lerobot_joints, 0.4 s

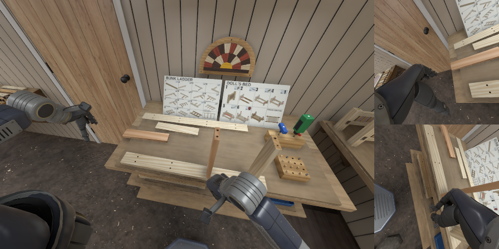R joints 41 23 -85 129 14 -107 11, 307 -67 963, -9 -27 -96, 74 63 -24, 0, tips 15 38 124, 16 56 126, 7 45 64, -10 42 57, -22 42 52. L joints 96 98 -90 98 80 -55 30, 440 501 1094, 0 0 -100, -93 -38 0, 92, tips 15 8 124, 21 -97 127, 4 -102 125, -12 -102 122, -28 -101 104. Torso joints 652. Base. Head 10 44. Camera 113 17 1518, 71 13 -69, 18 -98 0
{"right_j1.pos": 41.4, "right_j2.pos": 23.1, "right_j3.pos": -85.1, "right_j4.pos": 129.2, "right_j5.pos": 14.1, "right_j6.pos": -107.5, "right_j7.pos": 11.1, "right_grip.pos": 0, "right_thumb_x.pos": 15.4, "right_thumb_y.pos": 37.6, "right_thumb_z.pos": 124.2, "right_index_x.pos": 16.0, "right_index_y.pos": 55.9, "right_index_z.pos": 125.7, "right_middle_x.pos": 6.6, "right_middle_y.pos": 44.6, "right_middle_z.pos": 64.3, "right_ring_x.pos": -10.0, "right_ring_y.pos": 42.4, "right_ring_z.pos": 57.1, "right_little_x.pos": -21.8, "right_little_y.pos": 41.5, "right_little_z.pos": 51.8, "left_j1.pos": 95.9, "left_j2.pos": 98.0, "left_j3.pos": -90.5, "left_j4.pos": 98.5, "left_j5.pos": 80.2, "left_j6.pos": -55.3, "left_j7.pos": 30.5, "left_grip.pos": 96, "left_thumb_x.pos": 15.3, "left_thumb_y.pos": 7.6, "left_thumb_z.pos": 124.5, "left_index_x.pos": 20.9, "left_index_y.pos": -97.0, "left_index_z.pos": 126.8, "left_middle_x.pos": 4.3, "left_middle_y.pos": -101.7, "left_middle_z.pos": 125.0, "left_ring_x.pos": -12.4, "left_ring_y.pos": -102.2, "left_ring_z.pos": 121.7, "left_little_x.pos": -27.8, "left_little_y.pos": -101.2, "left_little_z.pos": 104.0, "t1.pos": 651.9, "forward.pos": 0.0, "left.pos": 0.0, "turn_left.pos": 0.0, "pan.pos": 10.4, "tilt.pos": 43.7}

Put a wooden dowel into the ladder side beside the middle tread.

{"right_j1.pos": 9.3, "right_j2.pos": 33.6, "right_j3.pos": -74.6, "right_j4.pos": 115.9, "right_j5.pos": 15.0, "right_j6.pos": -104.4, "right_j7.pos": 28.4, "right_grip.pos": 0, "right_thumb_x.pos": 16.8, "right_thumb_y.pos": 45.4, "right_thumb_z.pos": 122.0, "right_index_x.pos": 17.1, "right_index_y.pos": 48.7, "right_index_z.pos": 123.4, "right_middle_x.pos": 6.5, "right_middle_y.pos": 44.7, "right_middle_z.pos": 64.9, "right_ring_x.pos": -10.1, "right_ring_y.pos": 42.6, "right_ring_z.pos": 57.0, "right_little_x.pos": -21.1, "right_little_y.pos": 40.7, "right_little_z.pos": 52.5, "left_j1.pos": 96.0, "left_j2.pos": 98.1, "left_j3.pos": -90.4, "left_j4.pos": 98.5, "left_j5.pos": 80.3, "left_j6.pos": -55.3, "left_j7.pos": 30.4, "left_grip.pos": 96, "left_thumb_x.pos": 15.6, "left_thumb_y.pos": 7.8, "left_thumb_z.pos": 124.3, "left_index_x.pos": 21.2, "left_index_y.pos": -101.4, "left_index_z.pos": 125.2, "left_middle_x.pos": 4.5, "left_middle_y.pos": -101.8, "left_middle_z.pos": 125.0, "left_ring_x.pos": -12.4, "left_ring_y.pos": -102.1, "left_ring_z.pos": 121.0, "left_little_x.pos": -28.0, "left_little_y.pos": -100.7, "left_little_z.pos": 104.5, "t1.pos": 652.0, "forward.pos": 0.0, "left.pos": 0.0, "turn_left.pos": 0.0, "pan.pos": 10.4, "tilt.pos": 43.7}
